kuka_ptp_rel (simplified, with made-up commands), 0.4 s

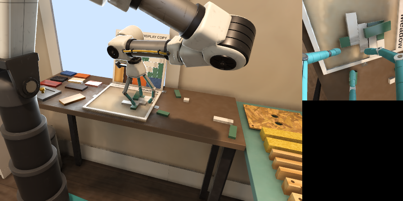R joints 37 63 -81 139 28 -82 114, 397 -229 61, 29 -6 -96, 78 -56 27, 64, tips 0 -39 199, 33 19 199, -33 19 199. Torso joints 460. Base. Camera -345 -524 477, 84 28 -47, 34 -94 5

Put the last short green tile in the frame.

PTP_REL {A1 -1.84, A2 6.90, A3 5.16, A4 -3.74, A5 6.11, A6 8.42, A7 6.20}
GRIP(72.0)
